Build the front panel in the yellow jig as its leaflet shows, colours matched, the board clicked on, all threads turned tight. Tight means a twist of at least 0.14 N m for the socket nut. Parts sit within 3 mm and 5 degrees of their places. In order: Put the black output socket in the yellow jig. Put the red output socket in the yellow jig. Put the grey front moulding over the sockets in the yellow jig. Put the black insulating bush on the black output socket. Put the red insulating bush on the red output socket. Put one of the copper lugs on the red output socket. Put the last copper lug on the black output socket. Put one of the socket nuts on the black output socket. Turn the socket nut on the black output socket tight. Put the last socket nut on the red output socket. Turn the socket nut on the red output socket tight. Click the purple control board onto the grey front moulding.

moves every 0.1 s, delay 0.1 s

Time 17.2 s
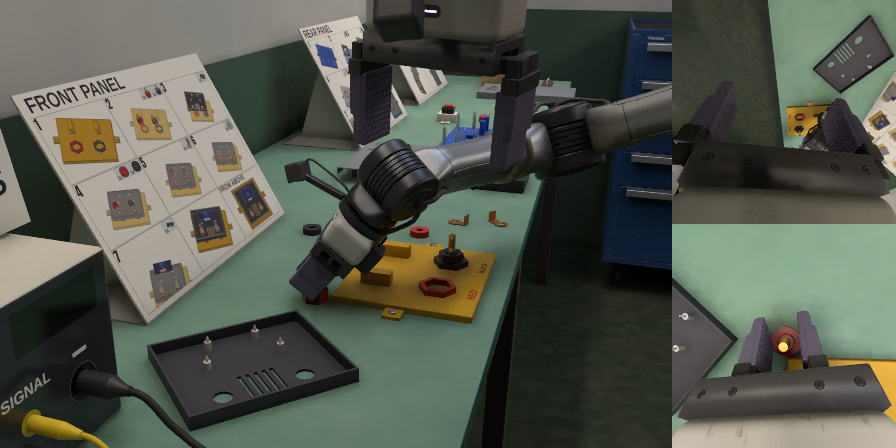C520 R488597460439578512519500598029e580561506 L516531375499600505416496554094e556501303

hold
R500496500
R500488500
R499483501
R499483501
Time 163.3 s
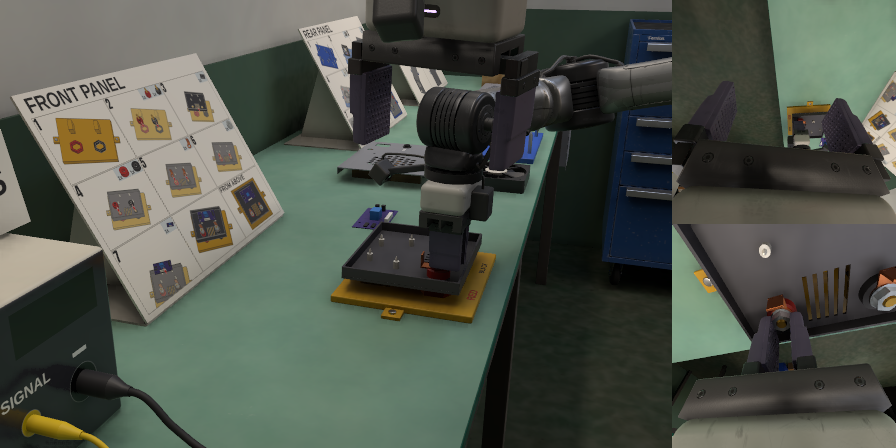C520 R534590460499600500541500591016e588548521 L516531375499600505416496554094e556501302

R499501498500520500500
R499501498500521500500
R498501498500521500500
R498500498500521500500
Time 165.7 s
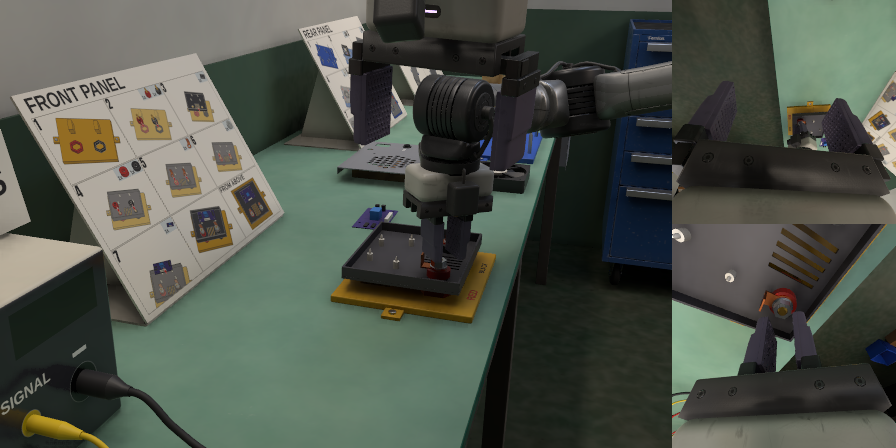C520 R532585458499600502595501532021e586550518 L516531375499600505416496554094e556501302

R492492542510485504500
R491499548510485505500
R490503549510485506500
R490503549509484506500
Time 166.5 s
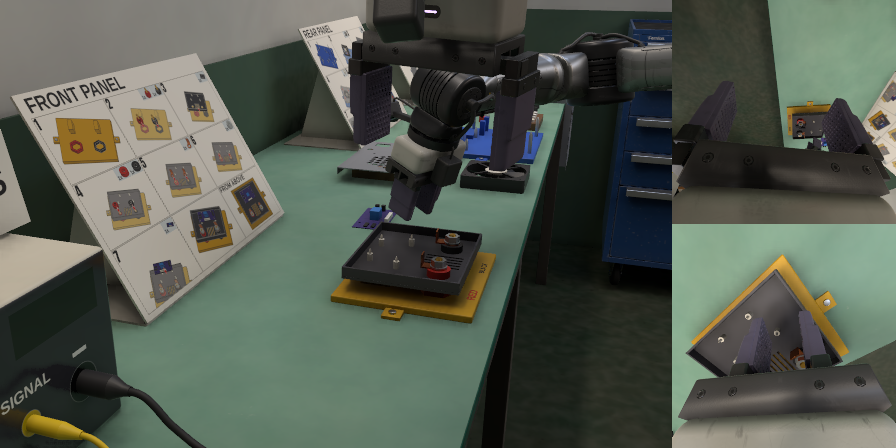C520 R524584495477595523572501569033e599540532 L516531375499600505416496554094e556501302

R489503547507484509500
R490503548507484509500
R490503548507484510500
R489503547506485510500
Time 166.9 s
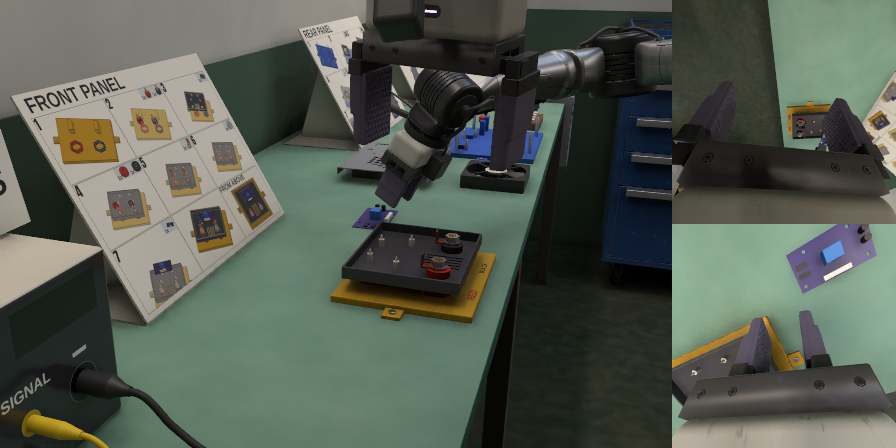C520 R519585515461588525555501583033e610538538 L516531375499600505416496554094e556501302

R490505544505485511500
R490506540505485510500
R493509531504488508500
R495510520502491506500
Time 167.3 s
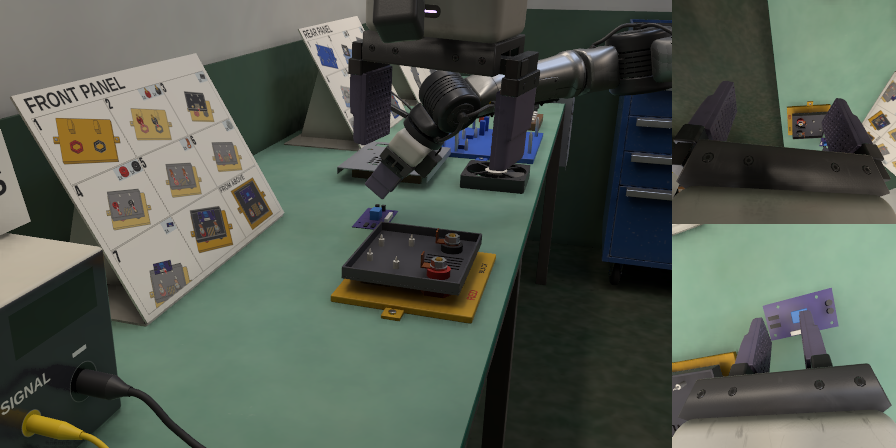C520 R515587533444580521536500593033e619537542 L516531375499600505416496554094e556501302

R498507509
R499502503500499502500
R500500499500500501500
hold
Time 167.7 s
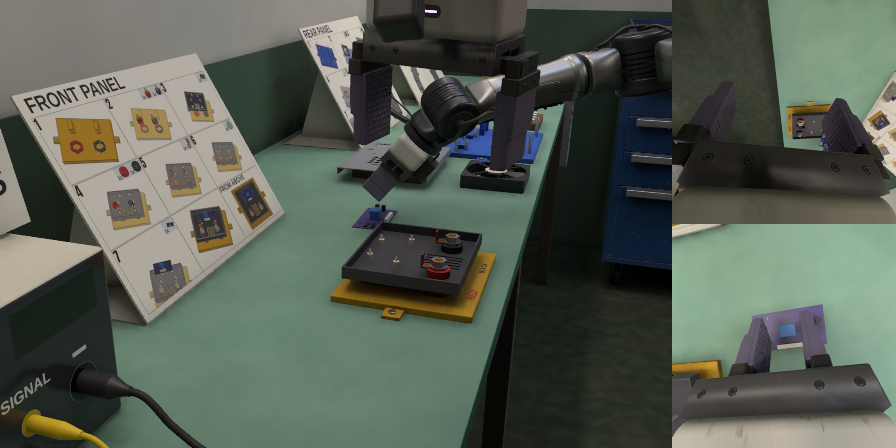C520 R514589536439577519531501595033e621538542 L516531375499600505416496554094e556501302

R499502500
R494510502
R490518502
R492520501e488507495
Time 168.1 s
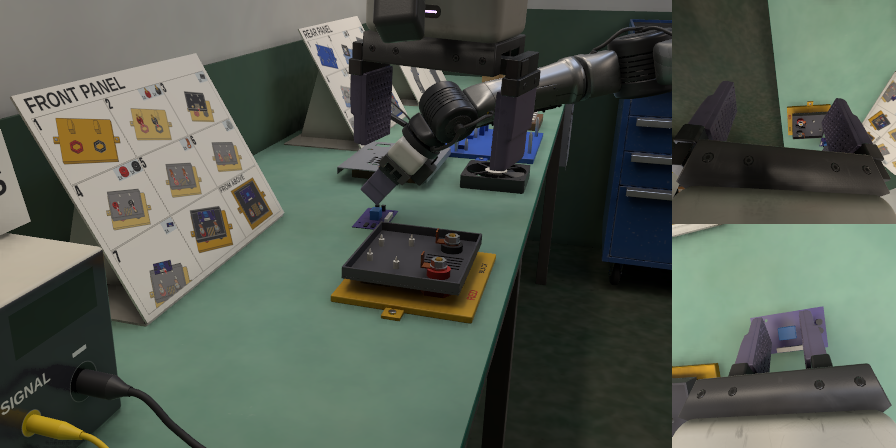C520 R512593537439577519530501595033e619540541 L516531375499600505416496554094e556501302

R496517501e493503497
R500510501
hold
hold
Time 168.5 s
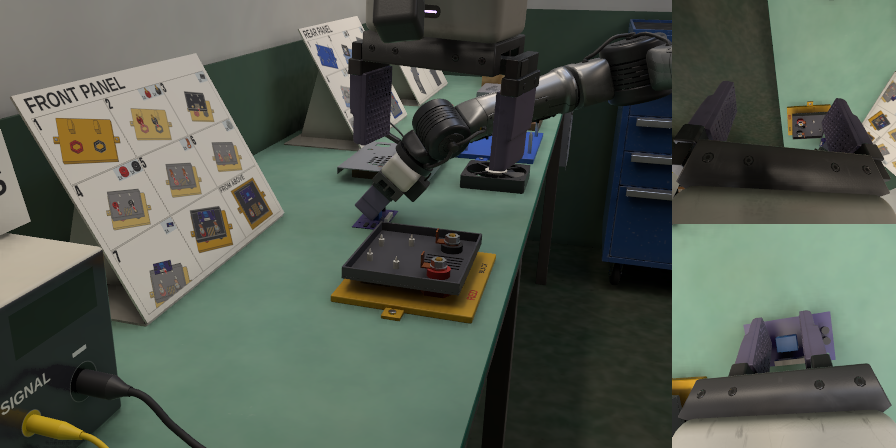C520 R511598537439577519531501595033e617540540 L516531375499600505416496554094e556501302

R500500500500500500467
hold
R500500500
hold
hold
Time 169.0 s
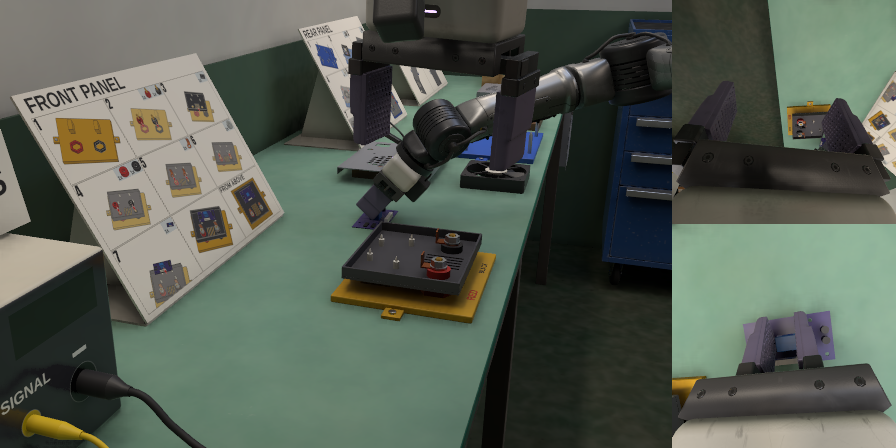C520 R511598537439577519531501595022e617541540 L516531375499600505416496554094e556501302

hold
R500498500
R500491500
R500484500
R500482500
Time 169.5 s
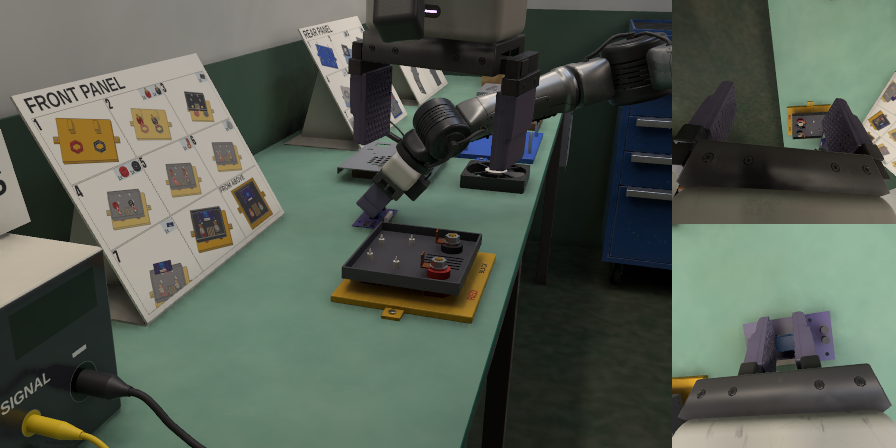C520 R511595537439577519530501595021e618539541 L516531375499600505416496554094e556501302

R500486500
R500492500
hold
hold
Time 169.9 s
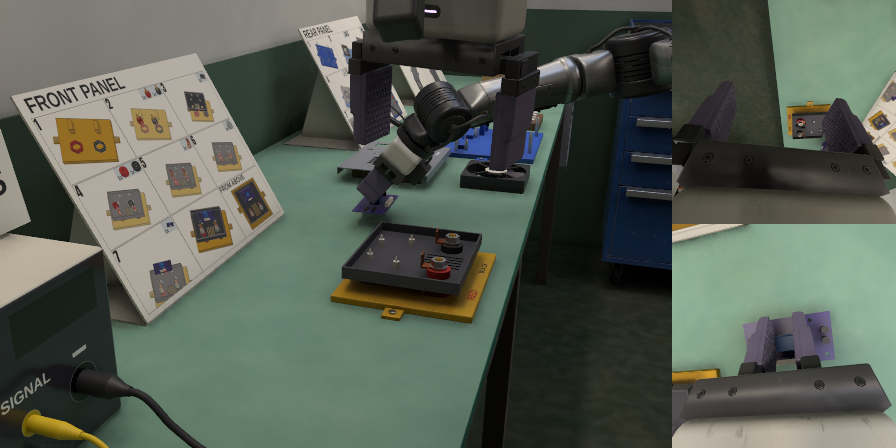C520 R511591537439577519531501595021e618538541 L516531375499600505416496554094e556501302

R500499499
R500492493
R500484485
R500479473
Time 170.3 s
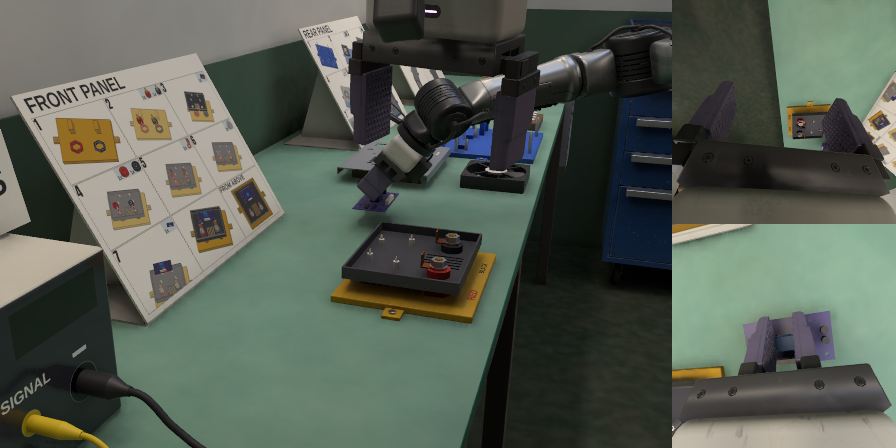C520 R511589535439577519531501595021e618538541 L516531375499600505416496554094e556501302

R500479461501501499500
R501485451
R501491447
R501497447500501500500e482505492
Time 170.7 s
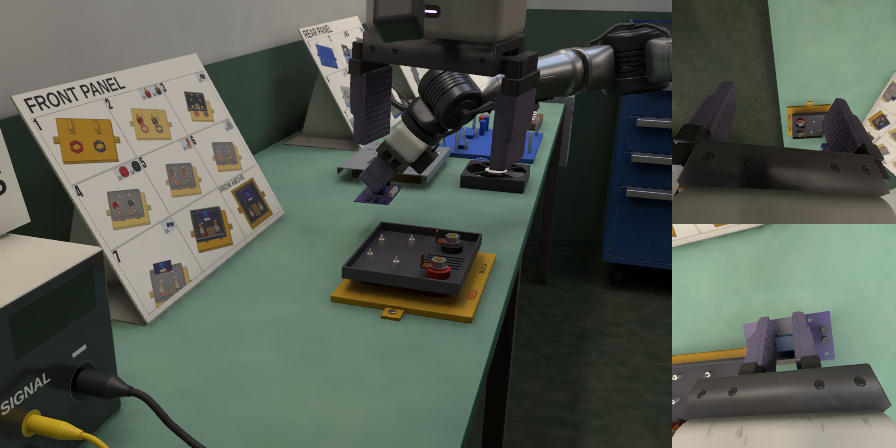C520 R512581519440577520531500595021e616537540 L516531375499600505416496554094e556501302

R501499447e477506489
R500500447e477509488
R501501449500501500500e476511486
R501504452e476510485
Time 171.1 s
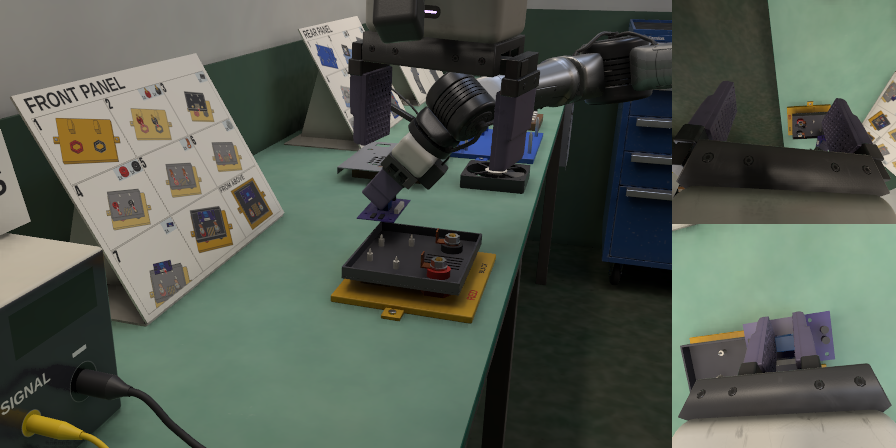C520 R512581497440577521532500595021e607540536 L516531375499600505416496554094e556501302

R501506457e478510485
R500508468e482508487
R500509479
R501507490
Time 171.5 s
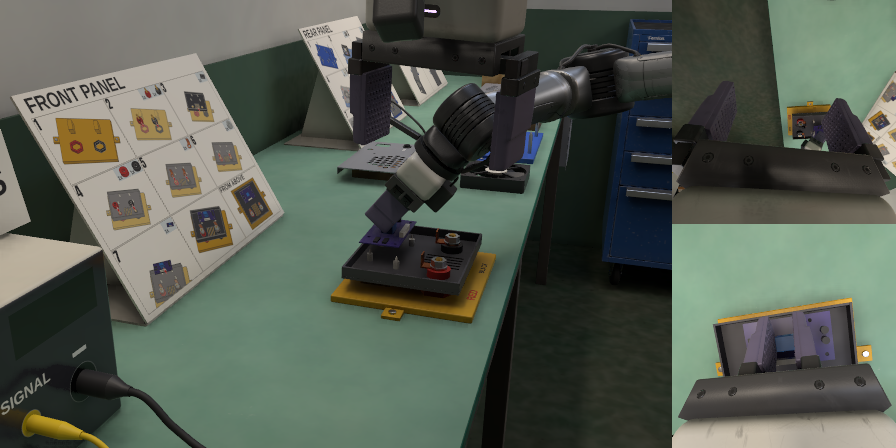C520 R513584481440577521533500594021e597545529 L516531375499600505416496554094e556501302

R501503497
hold
hold
hold
hold
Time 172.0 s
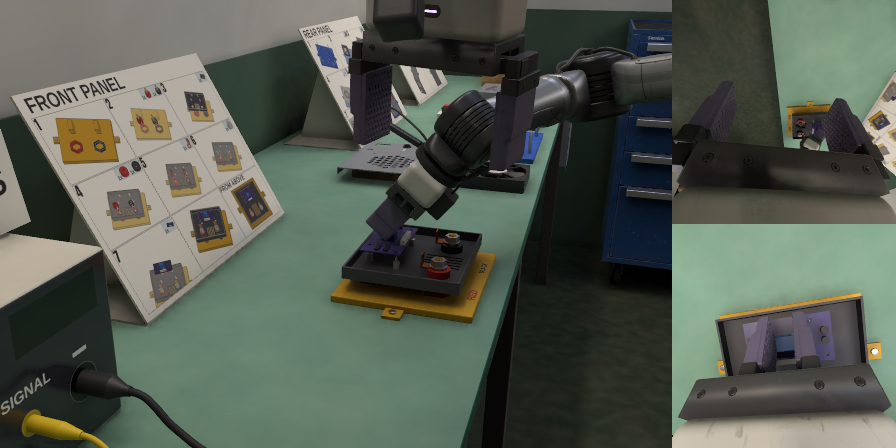C520 R513585480440577521533500594021e597545529 L516531375499600505416496554094e556501303

R500501500
R500503500
R500505499
R500505499
R500504500
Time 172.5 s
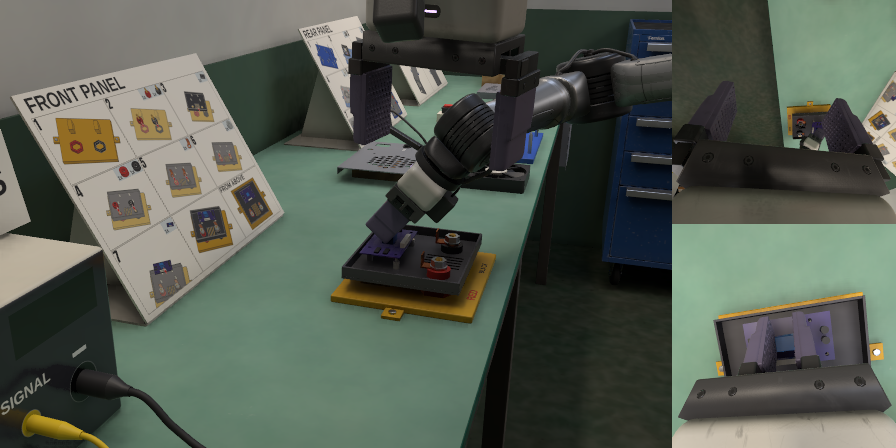C520 R513586480440577521533500594021e597546529 L516531375499600505416496554094e556501302

R500504500
hold
hold
hold
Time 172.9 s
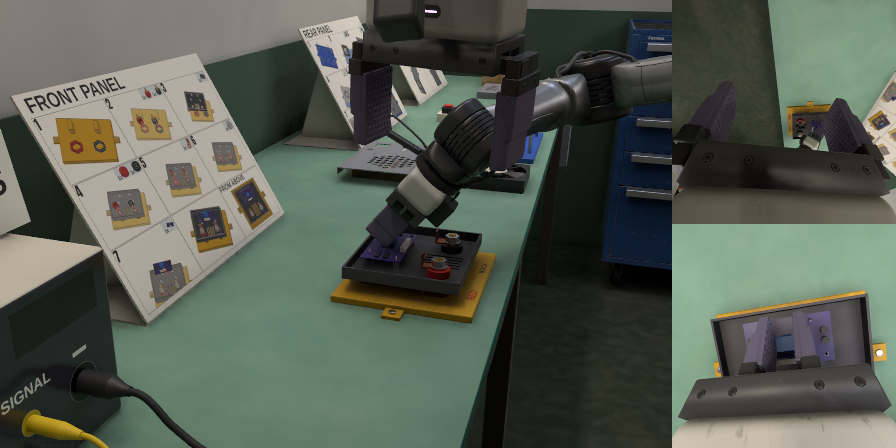C520 R513587480440577521533500594021e597547529 L516531375499600505416496554094e556501302

R500501500
R500503500
R500505500
R501507500
R501509500
R501511500
R501513500
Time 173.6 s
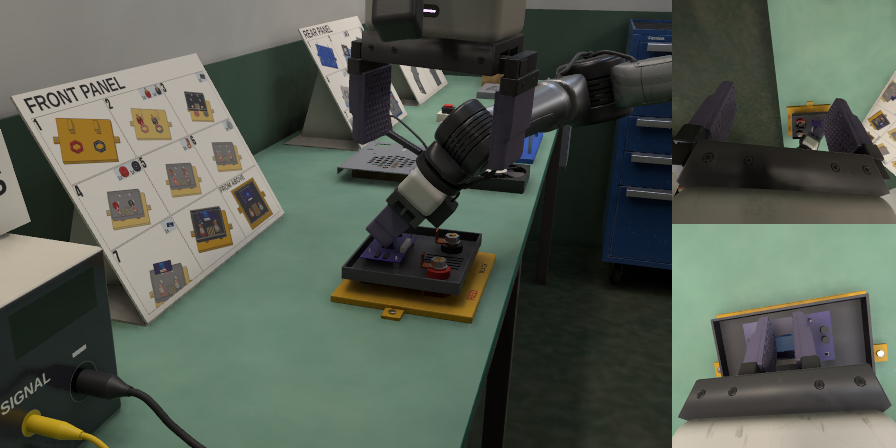C520 R513587480440577521533501594021e598547529 L516531375499600505416496554094e556501302

R502515500
R502517500
R501501499500500500500
R500501499
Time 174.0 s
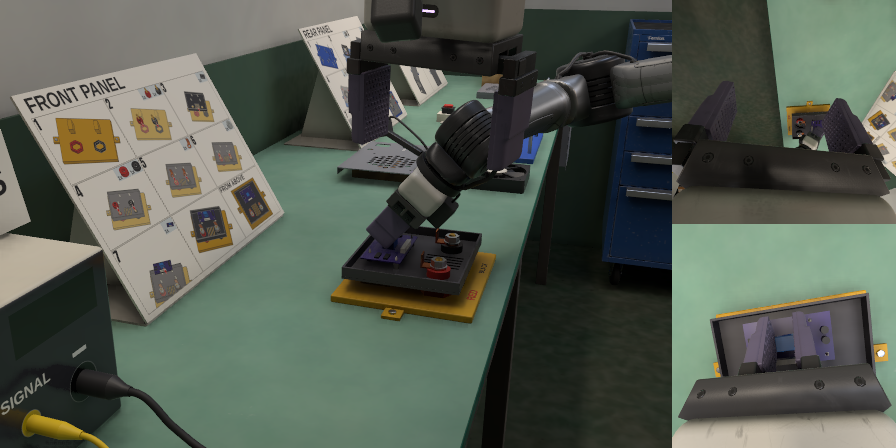C520 R513588480439577521533500594021e598547529 L516531375499600505416496554094e556501302

hold
hold
hold
hold
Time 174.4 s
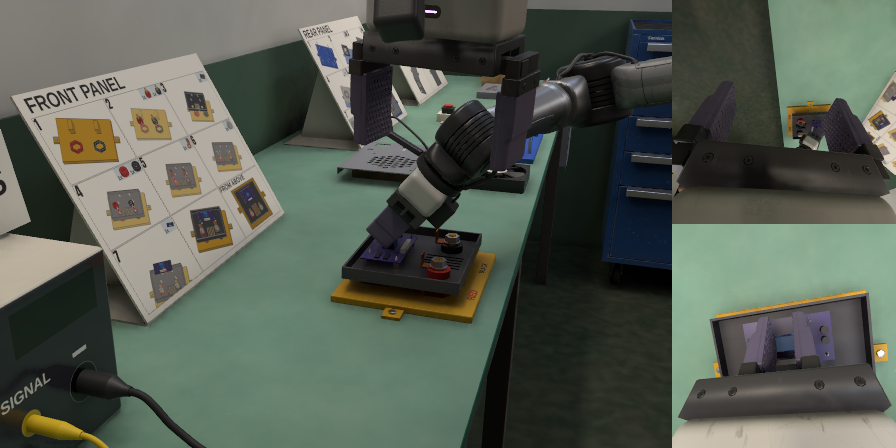C520 R513588480439577521533500594021e598547529 L516531375499600505416496554094e556501302

R500501500500500499500
R500499500
R500497500
hold
hold
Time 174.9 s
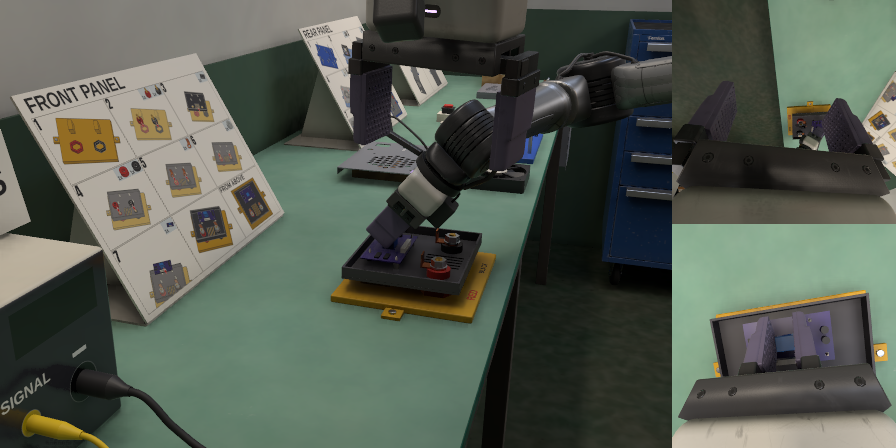C520 R513587480440577521533500594021e598547529 L516531375499600505416496554094e556501302

hold
R500500500
R500502500500500499510
hold
hold
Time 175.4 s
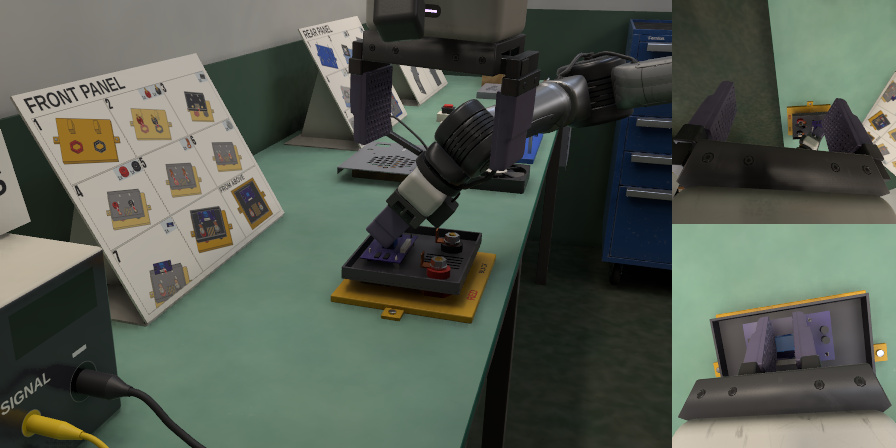C520 R513588480440577521533500594021e597547529 L516531375499600505416496554094e556501303

R500501500
hold
hold
R500499500
R501491501
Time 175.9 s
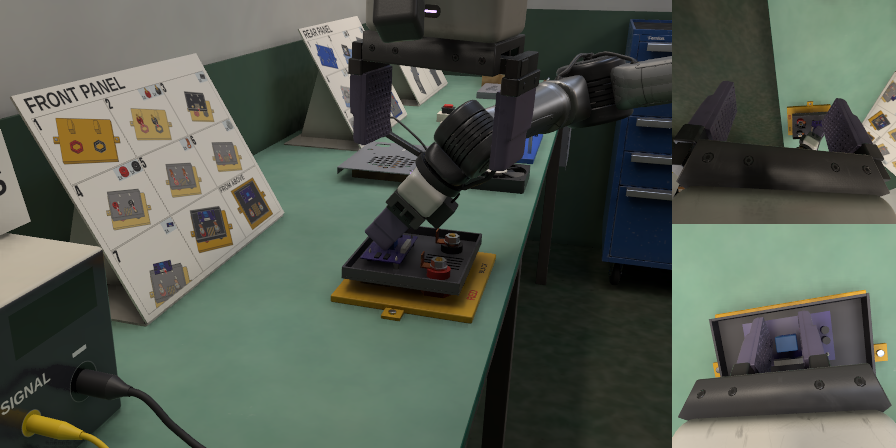C520 R513588480440577521533500594031e597547529 L516531375499600505416496554094e556501302

R503481503500500500519
R511472510
R519468517
R525465522
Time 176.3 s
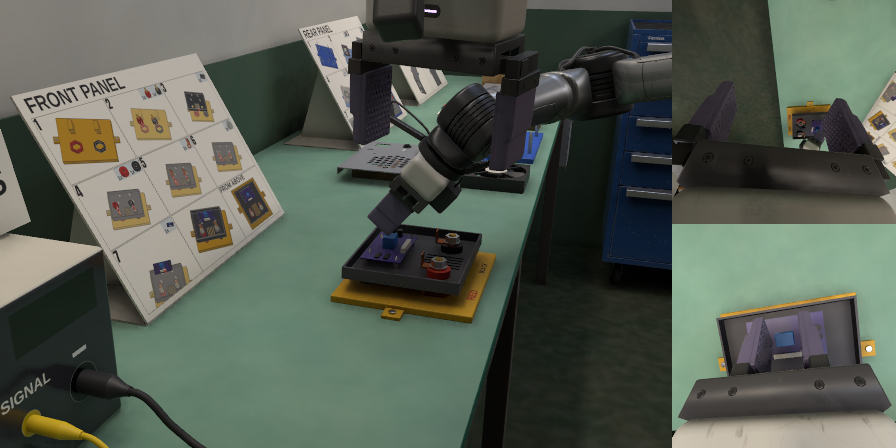C520 R515581481440577521533500594031e599544531 L516531374499600505416496554094e556501302

R526465523
R526464523
R526466523
R526470523
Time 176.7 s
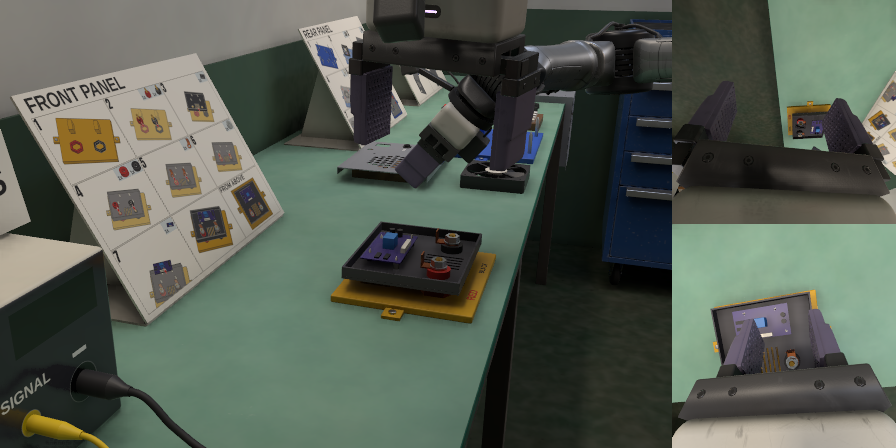C520 R525566490440577521533500594050e610536538 L516531375499600505416496554094e556501302

R525475522
R520486517
R514496512
R507502506
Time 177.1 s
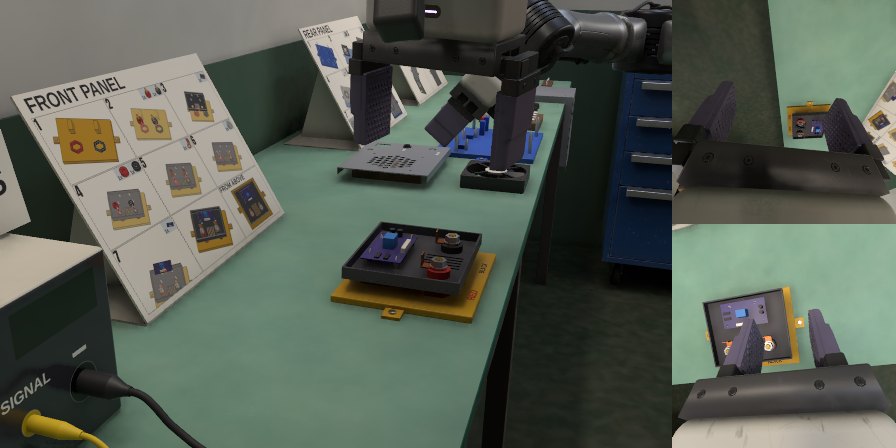C520 R535556499440577521533500594050e623530544 L516531375499600505416496554094e556501302

hold
hold
R500500500
hold
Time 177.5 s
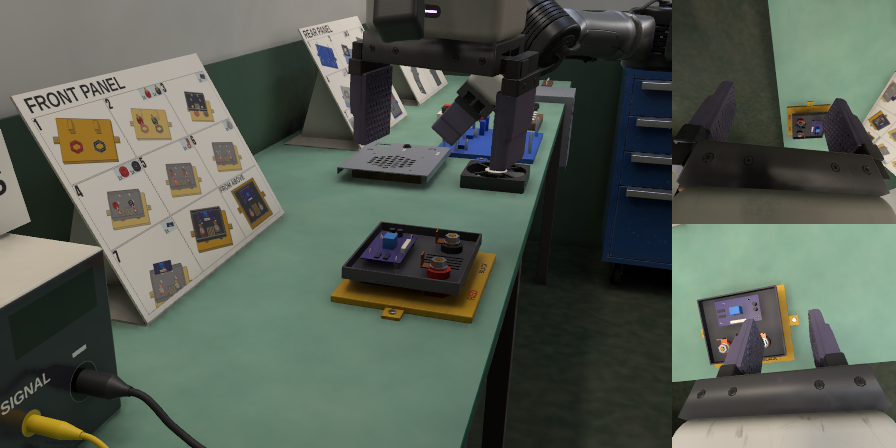C520 R537557501440577521533500594050e626529544 L516531375499600505416496554094e556501302

hold
hold
hold
hold
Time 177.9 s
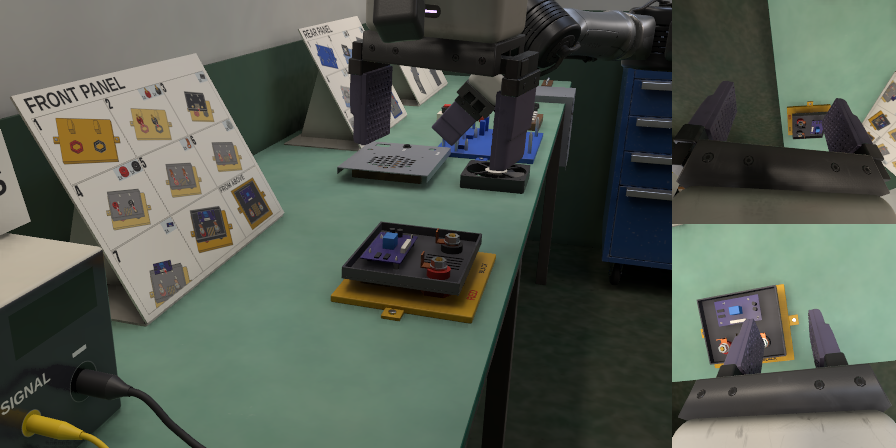C520 R537557501440577521533500594050e626529545 L516531375499600505416496554094e556501302

hold
